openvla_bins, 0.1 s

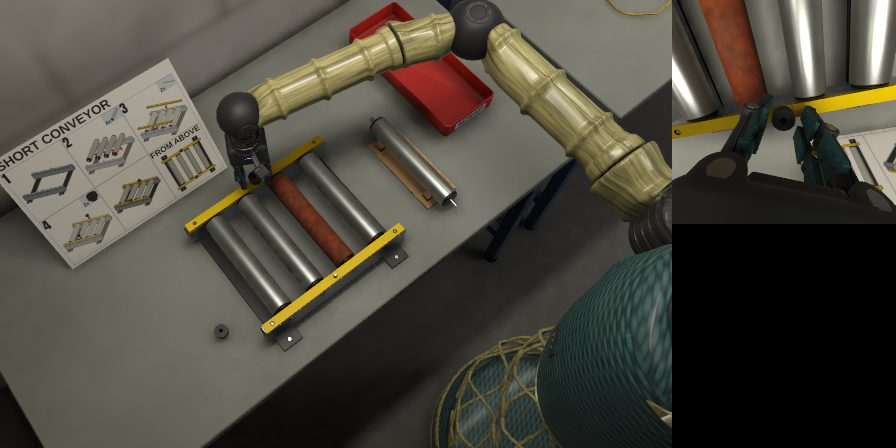R -181 -110 1433, 0 41 91, -98 17 -7, 39. Base. Camera 1371, -1 -41 -91

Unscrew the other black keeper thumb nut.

128 128 128 127 145 164 89 128 128 128
